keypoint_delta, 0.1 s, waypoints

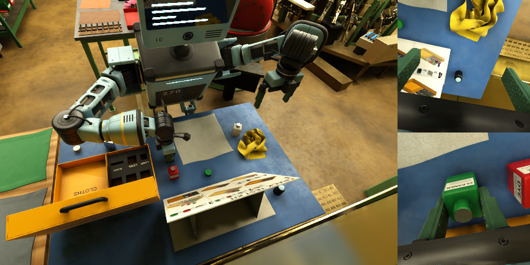R -92 766 450, 1 100 0, 32 -1 -95, 39. L 292 473 512, 0 100 0, 95 0 32, 110. Base. Camera 812, 5 80 60, 100 -6 0

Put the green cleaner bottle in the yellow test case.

R500481500502500493498500507 B500500500
